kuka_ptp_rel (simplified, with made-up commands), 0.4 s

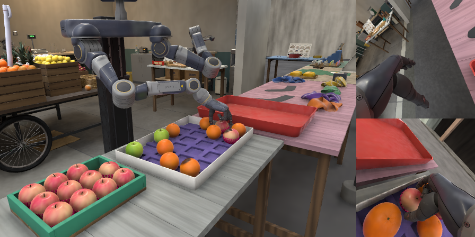R joints -10 59 -71 61 37 -46 27, 525 217 855, 7 14 -99, 69 71 15, 50, tips 15 2 125, 15 91 126, 6 43 75, -10 41 66, -21 39 60. L joints 42 72 55 118 -69 -97 -26, 43 578 1068, 0 0 -100, 50 -87 1, 96, tips 15 12 123, 21 -106 124, 4 -106 125, -13 -107 122, -28 -104 102. Torso joints 573. Base. Camera 1243 -681 1257, -72 62 -31, 66 75 -1

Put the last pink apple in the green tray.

R: PTP_REL {A1 0.03, A2 -0.43, A3 -0.11, A4 -0.64, A5 0.14, A6 1.15, A7 -0.36}
R: GRIP(27.4)
R: SET_thumb({thumb_x 0.1, thumb_y 12.5, thumb_z 0.1})
R: SET_index({index_x 0.0, index_y -12.7, index_z 0.1})
R: SET_middle({middle_x -0.2, middle_y 0.0, middle_z -0.9})
R: SET_little({little_x -0.2, little_y 0.0, little_z -1.1})
L: PTP_REL {A1 -0.03, A2 -0.05, A3 0.04, A4 0.06, A5 0.04, A6 0.01, A7 -0.01}
